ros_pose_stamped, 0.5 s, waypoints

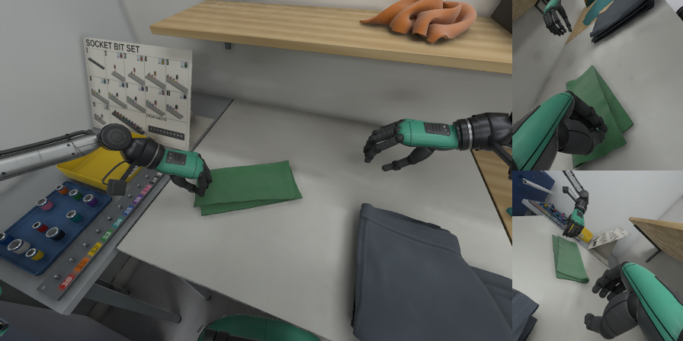R 502 -219 930, 10 39 -92, 18 90 40, 34, tips 14 22 124, 21 71 126, 4 71 125, -12 72 122, -27 74 109. L 423 210 846, 5 -6 -100, -25 97 -7, 0, tips 13 -45 123, 22 -52 125, 3 -51 125, -13 -51 121, -28 -53 110. Base. Head 8 42. Camera 138 12 1287, 64 10 -76, 14 -99 -2
right_pose: {position: {x: 0.5016, y: -0.2192, z: 0.9296}, orientation: {x: 0.100, y: 0.974, z: 0.203, w: 0.033}}
right_gripper: {position: 0.0340}
right_thumb: {thumb_x: 0.0145, thumb_y: 0.0222, thumb_z: 0.1244}
right_index: {index_x: 0.0208, index_y: 0.0710, index_z: 0.1257}
right_middle: {middle_x: 0.0039, middle_y: 0.0714, middle_z: 0.1253}
right_ring: {ring_x: -0.0123, ring_y: 0.0719, ring_z: 0.1215}
right_little: {little_x: -0.0274, little_y: 0.0737, little_z: 0.1092}
left_pose: {position: {x: 0.4225, y: 0.2102, z: 0.8456}, orientation: {x: -0.127, y: 0.991, z: -0.034, w: 0.023}}
left_gripper: {position: 0.0000}
left_thumb: {thumb_x: 0.0134, thumb_y: -0.0447, thumb_z: 0.1228}
left_index: {index_x: 0.0220, index_y: -0.0515, index_z: 0.1255}
left_middle: {middle_x: 0.0033, middle_y: -0.0506, middle_z: 0.1252}
left_ring: {ring_x: -0.0129, ring_y: -0.0506, ring_z: 0.1212}
left_little: {little_x: -0.0276, little_y: -0.0533, little_z: 0.1096}
base: {forward: 0.0000, left: 0.0000, turn_left: 0.000}
head: {pan: 0.140, tilt: 0.733}

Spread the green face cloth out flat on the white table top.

right_pose: {position: {x: 0.5017, y: -0.2193, z: 0.9295}, orientation: {x: 0.100, y: 0.974, z: 0.203, w: 0.033}}
right_gripper: {position: 0.0339}
right_thumb: {thumb_x: 0.0146, thumb_y: 0.0222, thumb_z: 0.1243}
right_index: {index_x: 0.0208, index_y: 0.0711, index_z: 0.1257}
right_middle: {middle_x: 0.0039, middle_y: 0.0715, middle_z: 0.1253}
right_ring: {ring_x: -0.0123, ring_y: 0.0714, ring_z: 0.1215}
right_little: {little_x: -0.0274, little_y: 0.0732, little_z: 0.1092}
left_pose: {position: {x: 0.4226, y: 0.2180, z: 0.8413}, orientation: {x: -0.114, y: 0.992, z: -0.053, w: 0.023}}
left_gripper: {position: 0.0112}
left_thumb: {thumb_x: 0.0144, thumb_y: -0.0314, thumb_z: 0.1230}
left_index: {index_x: 0.0228, index_y: -0.0620, index_z: 0.1257}
left_middle: {middle_x: 0.0035, middle_y: -0.0614, middle_z: 0.1254}
left_ring: {ring_x: -0.0129, ring_y: -0.0614, ring_z: 0.1211}
left_little: {little_x: -0.0286, little_y: -0.0632, little_z: 0.1096}
head: {pan: 0.139, tilt: 0.733}
